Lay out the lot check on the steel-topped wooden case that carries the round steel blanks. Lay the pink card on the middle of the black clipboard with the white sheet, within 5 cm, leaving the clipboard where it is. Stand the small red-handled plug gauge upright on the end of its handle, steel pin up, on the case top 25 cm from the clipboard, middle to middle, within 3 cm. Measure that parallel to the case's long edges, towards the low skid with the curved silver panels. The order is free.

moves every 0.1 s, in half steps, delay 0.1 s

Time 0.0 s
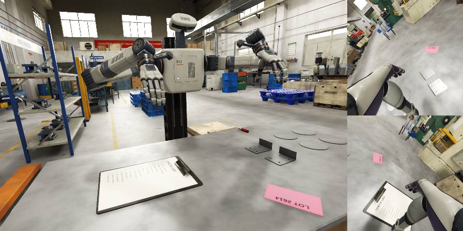C512 R484522414500600500534500406096t515488623i521606624m504606625r487607622l472604602e403500470 L604511452500600500466500594097t515512623i521394624m504394625r487393622l472396602e646486538

hold
B500500497
B500500490
B500500479
B500500467
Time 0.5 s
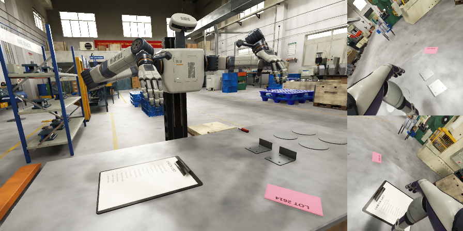C512 R481522414500600500533500405096t515488623i521606624m504606625r487607622l472604602e402500471 L602511450500600500467500595097t515512623i521394624m504394625r487393622l472396602e645486537

B500500457
B500500448
B500500440
B500500433
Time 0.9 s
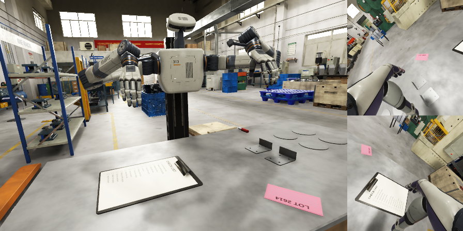C512 R457522420500600500517500401096t515488623i521606624m504606625r487607622l472604602e388500490 L582511437500600500483500598097t515512623i521394624m504394625r487393622l472396602e639486514

B500500428
B500500422
B500500419
B500500417
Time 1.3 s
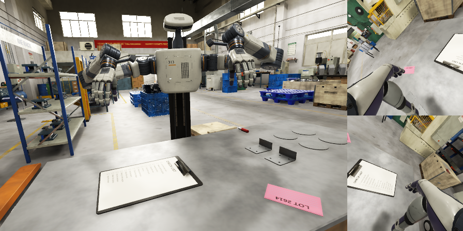C512 R430522433500600500498500400096t515488623i521606624m504606625r487607622l472604602e377500510 L556511425500600500502500600097t515512623i521394624m504394625r487393622l472396602e629486494

B500500417
B500500419
B500500422
B500500427
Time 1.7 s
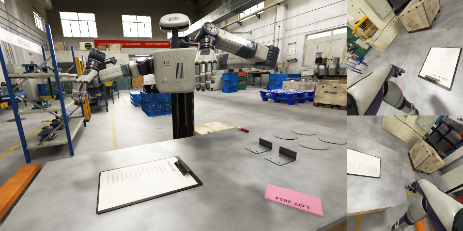C512 R401522455500600500474500403096t515488623i521606624m504606625r487607622l472604602e367500543 L521511417500600500526500597097t515512623i521394624m504394625r487393622l472396602e608486467

B500500432
B500500439
B500500448
B500500457
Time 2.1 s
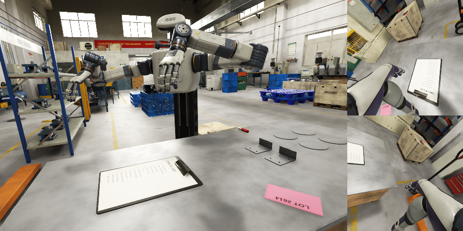C512 R380522480500600500455500411096t515488623i521606624m504606625r487607622l472604602e366500577 L489511418500600500545500589097t515512623i521394624m504394625r487393622l472396602e581486446

B500500467
B500500478
B500500489
hold
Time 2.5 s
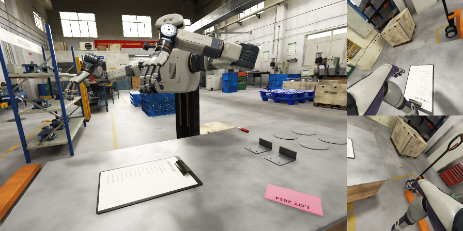C512 R374522489500600500448500414096t515488623i521606624m504606625r487607622l472604602e367500587 L479511420500600500552500586097t515512623i521394624m504394625r487393622l472396602e572486441

hold
hold
hold
L503502497t500499500i500501500m500501500r500501500l500501500
L523512487t500496501i500505501m500505500r500505500l500503502
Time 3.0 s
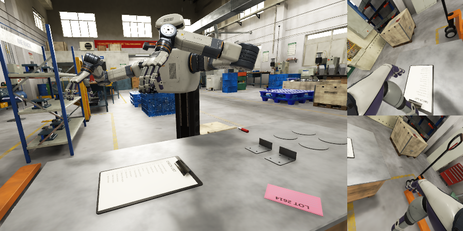C512 R374522489500600500448500414096t515488623i521606624m504606625r487607622l472604602e367500587 L479511420500600500552500586097t515512623i521394624m504394625r487393622l472396602e573486441

L546524474t500495501i500507501r500505500
L568534462499500499500t500493501i500506501m500505500r500505500
L581540456499502499500m500505500r500505500l500503501
L589544452499502499500t500493501i500503500m500502500l500504502
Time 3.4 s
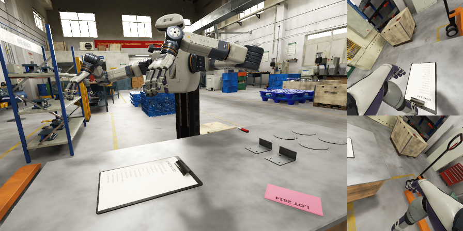C512 R374522489500600500448500414096t515488623i521606624m504606625r487607622l472604602e367500587 L487515415500600500552500586092t515506624i521402625m504399625r488399622l472398604e580487444

L590546450499502499500t500499500i500501500m500502500l500502501
L591546449t500494501i500503500m500502500l500501501
L593548448499500499500t500502500i500499500m500501500
L594548446497500497500
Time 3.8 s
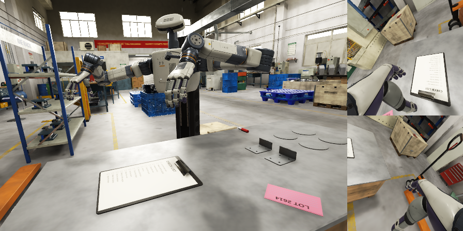C512 R374522489500600500448500414096t515488623i521606624m504606625r487607622l472604602e367500587 L507525404501600499553500585082t515500625i521405626m504403625r488402622l472402605e598490455

L593548448
L593546448500502497500
L594546446500502497500
L591546449499502499500
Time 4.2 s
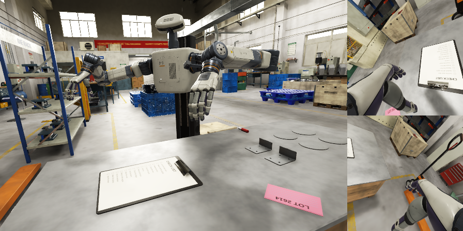C512 R374522489500600500448500414096t515488623i521606624m504606625r487607622l472604602e367500587 L524533394503600498553500585086t515503625i521403626m504403625r488402622l472402606e605489461

L593548448
L593548448497500497500
L593548448497500497500
L593548448497502497500
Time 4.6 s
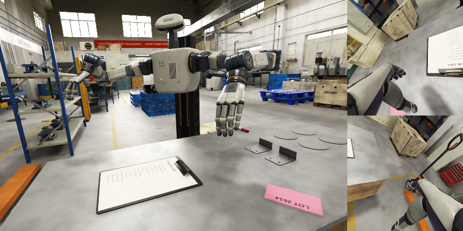C512 R374522489500600500448500414096t515488623i521606624m504606625r487607622l472604602e367500587 L542543384504600498554500584086t515503625i521403626m504403625r488402622l472402606e610489465

L593546448
L591546449e497504497
L591546449499500499500e491506490
L589544449497502497500
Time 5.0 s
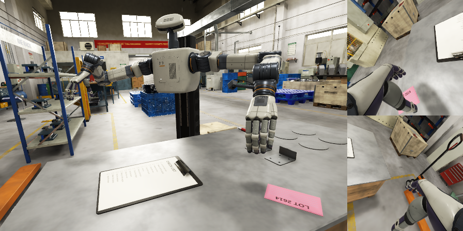C512 R374522489500600500448500414096t515488623i521606624m504606625r487607622l472604602e367500587 L563553372505600497555500583086t515503625i521403626m504403625r488402622l472402606e610490465

L580542454
L567536463
L552526471499500499500
L532514484
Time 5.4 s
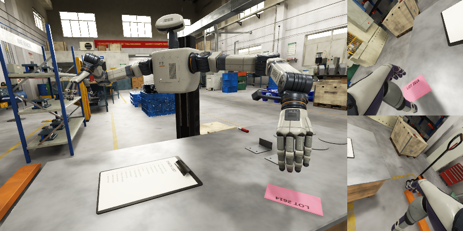C512 R374522489500600500448500414096t515488623i521606624m504606625r487607622l472604602e367500587 L577560364506600496556500583086t515503625i521403626m504403625r488402622l472402606e607493462

L515506492
L504502496499500499500
hold
hold
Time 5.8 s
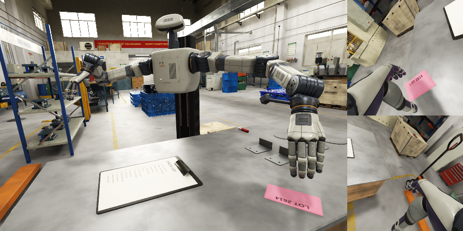C512 R374522489500600500448500414096t515488623i521606624m504606625r487607622l472604602e367500587 L582562362507600495556500583086t515503625i521403626m504403625r488402622l472402606e605494461

hold
L480514493
L464530487
L460550485500502500500
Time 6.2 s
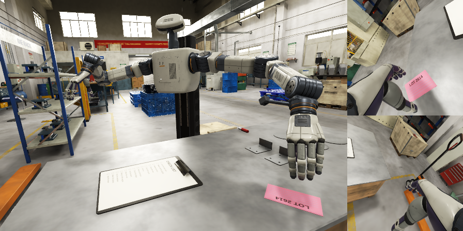C512 R374522489500600500448500414096t515488623i521606624m504606625r487607622l472604602e367500587 L580564361507600495556500583086t515503625i521403626m504403625r488402622l472402606e604495461

L474560489
L486562494
L494556497
L500544500
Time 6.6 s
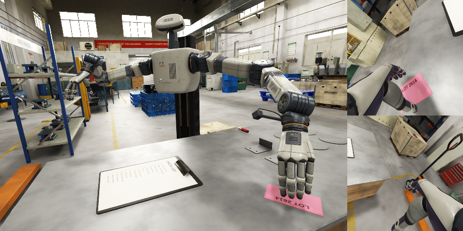C512 R374522489500600500448500414096t515488623i521606624m504606625r487607622l472604602e367500587 L575577359507600495557500582086t515503625i521403626m504403625r488402622l472402606e597502456

L500534500
L501522499
L500514500
L500510500
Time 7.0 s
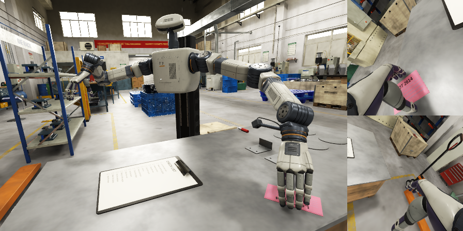C512 R374522489500600500448500414096t515488623i521606624m504606625r487607622l472604602e367500587 L575582359507600495557500582086t515503625i521403626m504403625r488402622l472402606e595505456

L500510500
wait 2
Lt500496500i500502500m500502500
Lt500490501i500505501m500503500r500506500l501505502
Lt500484501i500509501m500505500
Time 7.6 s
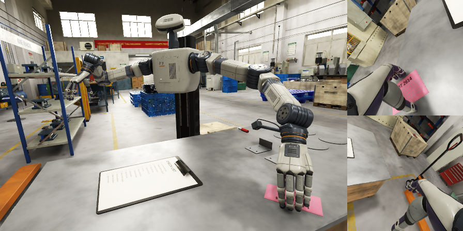C512 R374522489500600500448500414096t515488623i521606624m504606625r487607622l472604602e367500587 L575583359507600494556501583085t515503625i521403625m504404625r488403622l472402606e595506456

Lt501483501i500509501m500505500r500506500l500505502
Li500508500m500504500
Lm500504500r500504500l500503501
Lt501497500i500503500m500502500r500504500l500503501
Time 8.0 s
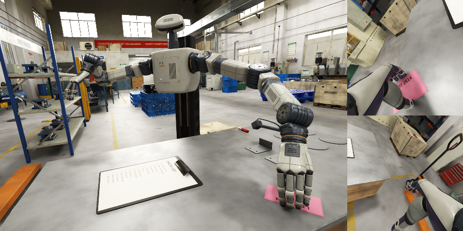C512 R374522489500600500448500414096t515488623i521606624m504606625r487607622l472604602e367500587 L575582359507600495556500583067t515492626i521411626m504409625r488410622l472408608e595506455

Lt501495499i500503500m500502500r500504500l500503501
Lt501494499i500504500m500502500l500503501
Lt501491499i500506500m500503500r500502500l500503500
L500506503t501489499i500509500m500505500r500504500l500504500
L500494503t501488498i500511499m500507499r500506500l500505500
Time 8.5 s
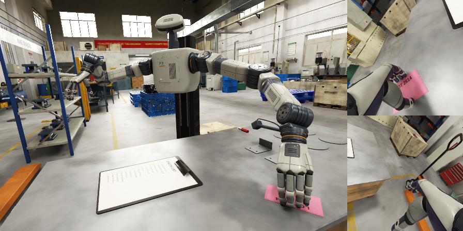C512 R374522489500600500448500414096t515488623i521606624m504606625r487607622l472604602e367500587 L575583359507600495556500583060t515487625i521413626m504413625r488414622l472414609e595506456

L501478501t501487498i500510499m500507499l500504500
L500456500e515470502
L496440501
L483430505
